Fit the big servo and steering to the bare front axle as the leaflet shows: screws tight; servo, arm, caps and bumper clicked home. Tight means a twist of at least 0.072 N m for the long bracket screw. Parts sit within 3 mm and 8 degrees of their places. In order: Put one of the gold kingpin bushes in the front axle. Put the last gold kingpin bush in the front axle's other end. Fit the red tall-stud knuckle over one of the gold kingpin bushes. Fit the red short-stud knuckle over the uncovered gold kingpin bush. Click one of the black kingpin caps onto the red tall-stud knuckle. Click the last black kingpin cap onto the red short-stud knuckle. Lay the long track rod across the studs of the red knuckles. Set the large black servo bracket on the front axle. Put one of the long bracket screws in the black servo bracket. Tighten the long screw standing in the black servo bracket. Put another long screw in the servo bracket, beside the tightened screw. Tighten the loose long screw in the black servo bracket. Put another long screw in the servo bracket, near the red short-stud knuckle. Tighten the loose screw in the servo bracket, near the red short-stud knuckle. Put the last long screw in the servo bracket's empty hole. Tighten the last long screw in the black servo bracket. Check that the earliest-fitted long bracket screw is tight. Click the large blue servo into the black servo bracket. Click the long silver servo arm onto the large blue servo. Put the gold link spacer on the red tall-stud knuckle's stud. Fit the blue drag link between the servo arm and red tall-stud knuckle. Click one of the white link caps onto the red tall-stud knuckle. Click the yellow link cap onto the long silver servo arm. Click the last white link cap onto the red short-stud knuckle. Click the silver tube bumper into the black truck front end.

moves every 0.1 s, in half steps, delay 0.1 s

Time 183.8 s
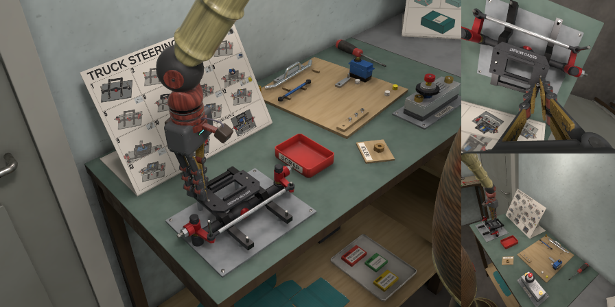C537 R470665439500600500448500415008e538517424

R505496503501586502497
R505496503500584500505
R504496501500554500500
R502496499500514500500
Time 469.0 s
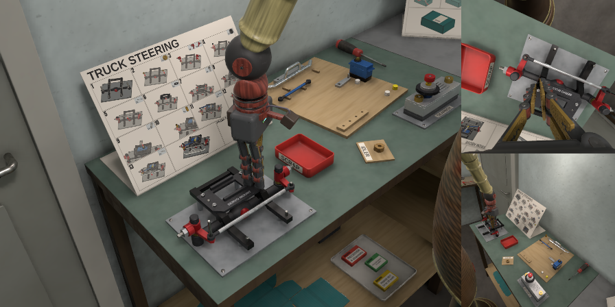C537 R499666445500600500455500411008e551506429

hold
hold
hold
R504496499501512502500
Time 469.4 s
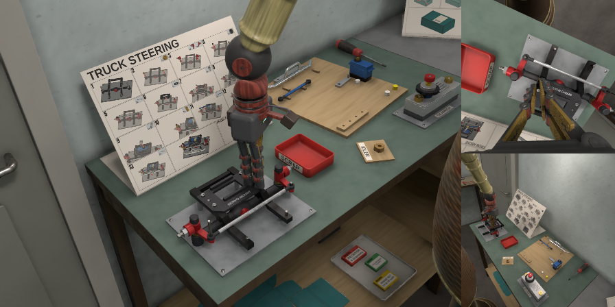C537 R499666445500600500455500411007e551506429

R502496499501522502500
R502496499500526500500
R502496499500524500500
R502496499500518500500
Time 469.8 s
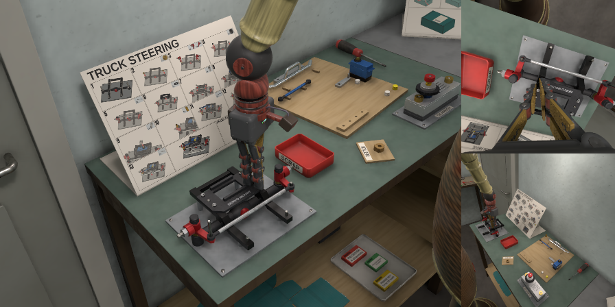C537 R499666445500600500444500417007e551506429

R502496499500512500500
R502496499500510500500
R502496499501510502500
R504496499501508502500
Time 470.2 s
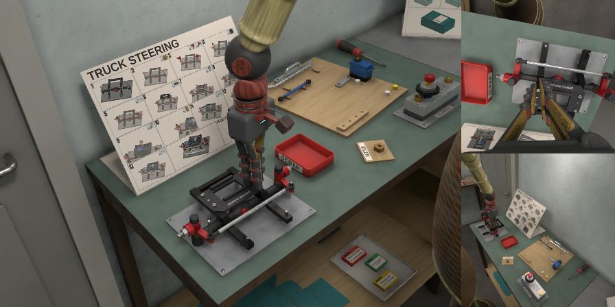C537 R499666445500600500436500423007e551506429

R502496499500510500500
R502496499500516500500
R502496499500522500500
R502496499500524500500
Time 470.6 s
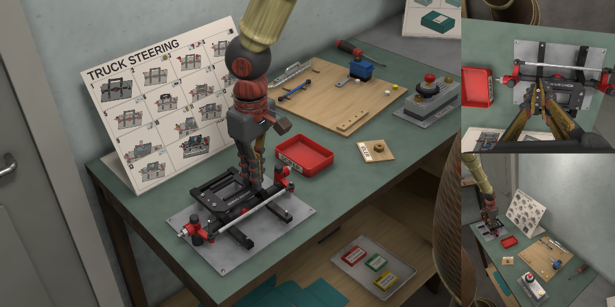C537 R499666445500600500430500429007e551506429

R502496499500524500500
R502496499500524500500
R502496499502524499500
R504496499500492500500
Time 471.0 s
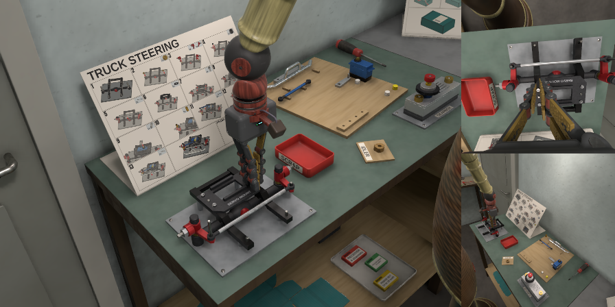C537 R499666445500600500417500444007e551506428

hold
hold
hold
hold
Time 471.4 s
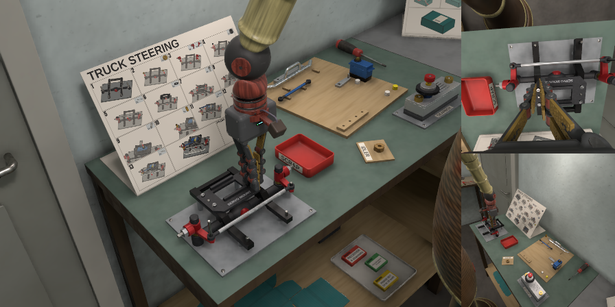C537 R499666445500600499420500440007e551506429

R502496499500510500500
R502496499503518501500
R501496497503524501500
R501496497500524500500
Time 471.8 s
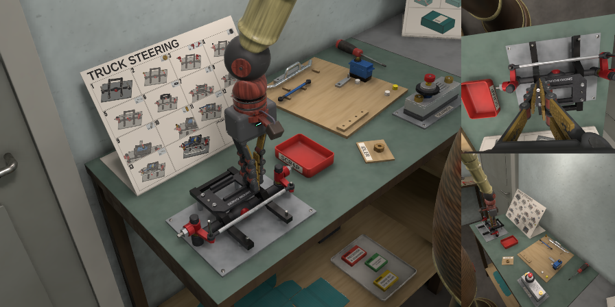C537 R499666445500600501416500446007e551506428

R502496499498524501500
R502496499500524500500
R502496499500516500500
hold
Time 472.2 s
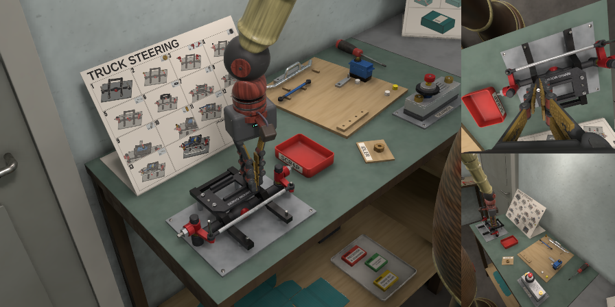C537 R498666445500600500408500461007e551506428

hold
R504496499501502502510
R504496499501502502506
hold
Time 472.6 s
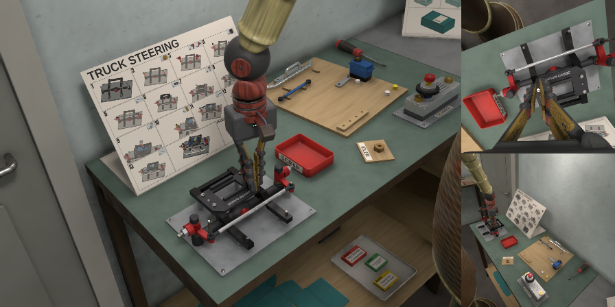C537 R498666445500600500407500462007e551506428

R504496499500496500500
R504496501500462500500
R507498502500424500500
R507498502500406500500
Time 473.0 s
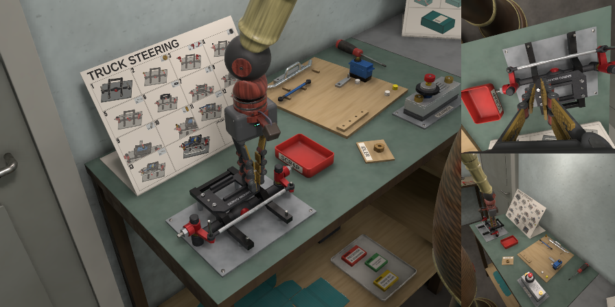C537 R499665445500600500416500446013e551506428

R507498502500410500487
R505498503500442500500
R504496501500478500500
R504496499500496500500
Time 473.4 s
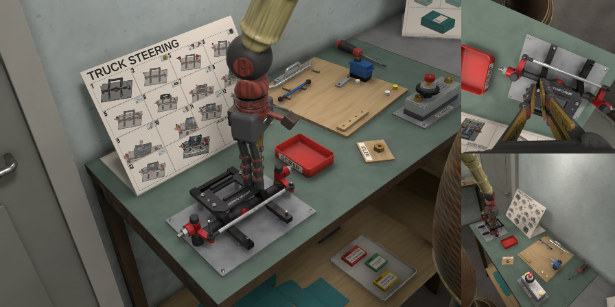C537 R499666445500600500454500411008e551506429

hold
hold
hold
hold
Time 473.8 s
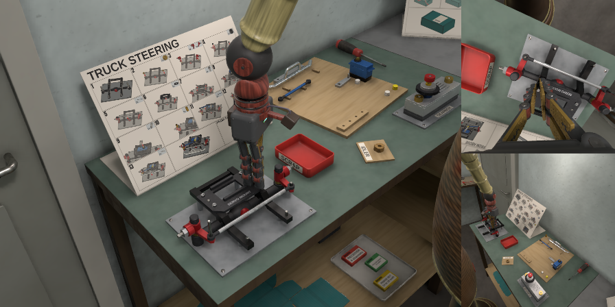C537 R499666445500600500454500411008e551506429

R504496499500510500500
R501496497500520500500
R501496497500526500500
R504496499500494500500
